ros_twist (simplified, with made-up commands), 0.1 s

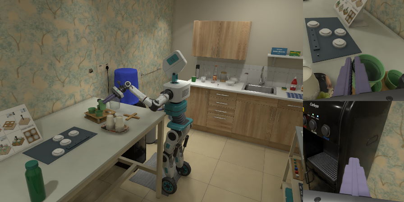R 488 -270 777, 72 63 -28, 66 -75 0, 0. L 315 819 1268, 35 81 -46, 93 -24 29, 7. Base. Camera -999 2051 1920, 52 -78 -34, -83 -56 2

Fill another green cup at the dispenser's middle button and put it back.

right_twist: {linear: {x: 0.000, y: 0.000, z: 0.000}, angular: {x: 0.00, y: 0.00, z: 0.00}}
right_gripper: {position: 0.000}
left_twist: {linear: {x: -0.008, y: 0.010, z: -0.015}, angular: {x: 0.07, y: -0.04, z: 0.11}}
left_gripper: {position: 0.000}
cmd_vel: {linear: {x: 0.000, y: 0.000}, angular: {z: 0.00}}
